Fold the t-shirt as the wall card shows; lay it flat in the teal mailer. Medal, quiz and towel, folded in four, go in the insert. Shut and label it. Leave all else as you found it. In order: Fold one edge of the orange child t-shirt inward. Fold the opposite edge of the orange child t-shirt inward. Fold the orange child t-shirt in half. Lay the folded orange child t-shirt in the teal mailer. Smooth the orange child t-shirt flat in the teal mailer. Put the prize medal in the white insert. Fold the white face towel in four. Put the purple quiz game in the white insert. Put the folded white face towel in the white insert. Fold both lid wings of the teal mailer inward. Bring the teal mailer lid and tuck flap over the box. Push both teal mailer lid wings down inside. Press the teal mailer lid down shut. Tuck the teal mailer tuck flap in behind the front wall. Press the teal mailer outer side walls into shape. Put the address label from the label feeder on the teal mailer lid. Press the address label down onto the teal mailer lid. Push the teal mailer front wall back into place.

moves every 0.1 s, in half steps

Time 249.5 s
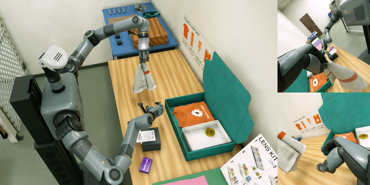C544 R505756489475553581596500530045t517516624i526577625m506578625r485578621e455734361 L493706542501598483495517598000t518457621i525441625m506443624r487448621e411685579

hold
hold
hold
hold
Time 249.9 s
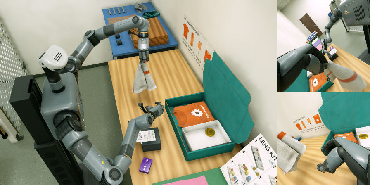C544 R505756489475553581596500530045t517516624i526577625m506578625r485578621e455734361 L493706542501598483495517598000t518457621i525441625m506443624r487448621e411685579

hold
hold
hold
hold
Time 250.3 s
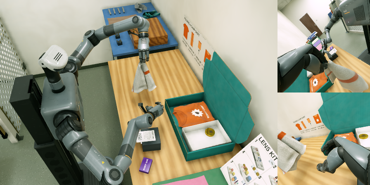C544 R505756489475553581596500530045t517516624i526577625m506578625r485578621e455734361 L493706542501598483495517598000t518457621i525441625m506443624r487448621e411685579

hold
hold
hold
hold
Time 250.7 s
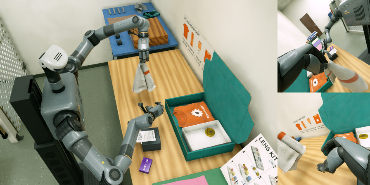C544 R505756489475553581596500530045t517516624i526577625m506578625r485578621e455734361 L493706542501598483495517598000t518457621i525441625m506443624r487448621e411685579

hold
hold
L497500500501500494500
L497500500501498487500
L497500500501496480500
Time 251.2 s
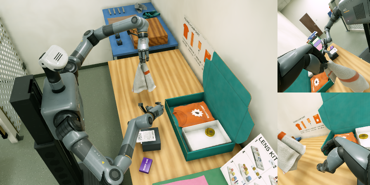C544 R505756489475553581596500530045t517516624i526577625m506578625r485578621e455734361 L493706542505598483496517598000t518457621i525441625m506443624r487448621e409685580

L494500499501496474500
L493500500501496470500
L492502499500494466500
L493500497501494463500
